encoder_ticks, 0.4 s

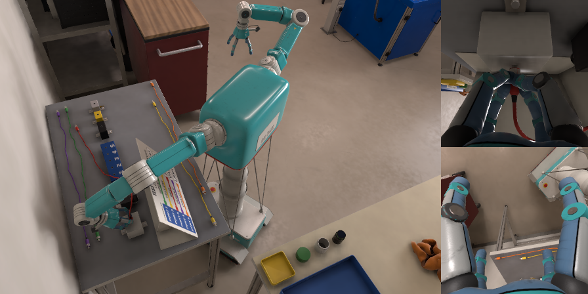R joints 69 108 -42 129 121 -98 -45, 283 -391 318, 0 0 -100, 0 100 0, 126, tips 0 -73 123, 72 0 123, 0 72 123, -72 0 123. L joints 61 102 -118 67 -34 90 -34, 153 641 87, -36 -57 -74, 87 9 -49, 4, tips 0 3 120, 6 0 122, 0 -15 121, -15 0 121. Torso joints 488. Base. Camera -469 993 1419, 31 -54 -78, -82 -57 6
2838,3280,1569,3515,3422,929,1532,126,0,-73,123,72,0,123,0,72,123,-72,0,123,2746,3211,706,2815,1661,3070,1658,4,0,3,120,6,0,122,0,-15,121,-15,0,121,488,0,0,2048

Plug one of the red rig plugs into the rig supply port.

2837,3282,1568,3515,3422,931,1529,126,0,-73,123,72,0,123,0,72,123,-72,0,123,2748,3226,709,2845,1654,3060,1670,0,0,-20,100,-31,0,83,0,20,90,21,1,90,488,0,0,2048
